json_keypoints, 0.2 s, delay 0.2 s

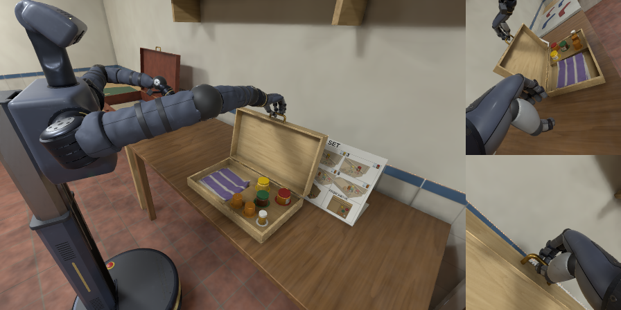R 817 -48 356, 53 1 -85, 80 34 50, 2, tips 15 37 124, 21 54 125, 4 55 125, -13 53 122, -28 51 110. L 460 274 263, 11 -14 -98, -60 78 -18, 42, tips 15 -19 125, 21 -75 126, 4 -75 125, -13 -76 122, -28 -78 109. Base. Camera 194 -818 708, 40 76 -51, 89 -45 2
{"right": {"points": [753.2, -48.4, 457.7, 807.7, -51.4, 350.2, 825.3, -43.8, 361.3], "thumb": [15.4, 37.5, 123.7], "index": [20.8, 54.2, 124.9], "middle": [3.5, 55.0, 124.7], "ring": [-12.7, 53.5, 122.4], "little": [-27.7, 51.4, 109.6]}, "left": {"points": [446.9, 290.6, 380.8, 441.3, 297.7, 257.2, 478.3, 249.7, 268.2], "thumb": [14.5, -18.6, 124.6], "index": [21.0, -75.4, 125.7], "middle": [4.4, -74.9, 125.1], "ring": [-12.7, -75.6, 122.0], "little": [-27.7, -77.5, 109.4]}, "base": [0.0, 0.0, 0.000]}

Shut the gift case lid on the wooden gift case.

{"right": {"points": [678.2, -73.4, 462.5, 734.2, -75.3, 355.9, 750.1, -68.5, 366.0], "thumb": [16.7, 50.7, 119.5], "index": [20.3, 46.3, 121.9], "middle": [4.6, 49.9, 123.3], "ring": [-11.7, 46.9, 119.6], "little": [-27.7, 51.3, 109.6]}, "left": {"points": [446.7, 289.4, 381.2, 441.0, 296.7, 257.6, 478.1, 248.5, 268.5], "thumb": [14.6, -19.2, 124.4], "index": [21.0, -75.8, 125.7], "little": [-27.9, -77.1, 109.4]}}
